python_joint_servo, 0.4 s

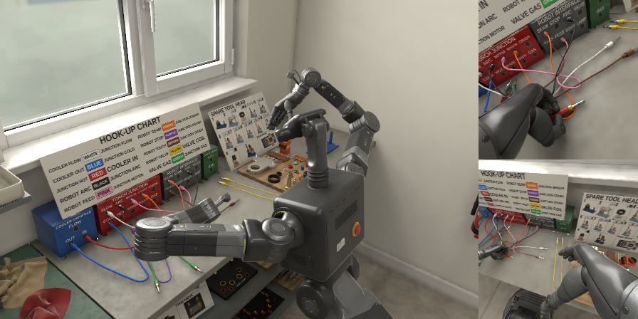R joints 143 72 -88 101 -58 95 -121, 396 -281 331, -27 55 -79, 94 -3 -34, 96, tips 15 -12 123, 21 106 124, 4 106 125, -13 107 122, -28 104 102. L joints 115 53 -118 133 -135 56 -83, 444 129 2, -2 -22 -98, -100 8 0, 0, tips 17 -36 106, 19 -55 108, 6 -43 74, -10 -40 66, -21 -39 60. Torso joints 171. Base. Camera -433 986 974, 56 -68 -47, -77 -64 2
right.servo_j([2.495, 1.253, -1.541, 1.766, -1.016, 1.656, -2.118])
right.gripper.move(0.096)
right.move_thumb(0.015, -0.012, 0.123)
right.move_index(0.021, 0.106, 0.124)
right.move_middle(0.004, 0.106, 0.125)
right.move_ring(-0.013, 0.107, 0.122)
right.move_little(-0.028, 0.104, 0.102)
left.servo_j([2.007, 0.920, -2.062, 2.325, -2.350, 0.985, -1.447])
left.gripper.move(0.000)
left.move_thumb(0.017, -0.036, 0.106)
left.move_index(0.019, -0.055, 0.108)
left.move_middle(0.006, -0.043, 0.074)
left.move_ring(-0.010, -0.040, 0.066)
left.move_little(-0.021, -0.039, 0.060)
torso.move(0.171)
base.move(0.000, 0.000, 0.000)

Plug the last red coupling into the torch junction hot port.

left.servo_j([2.027, 0.924, -2.055, 2.328, -2.320, 0.987, -1.462])
left.move_thumb(0.019, -0.049, 0.098)
left.move_index(0.022, -0.041, 0.099)
left.move_middle(0.006, -0.043, 0.071)
left.move_ring(-0.010, -0.040, 0.063)
left.move_little(-0.021, -0.039, 0.057)
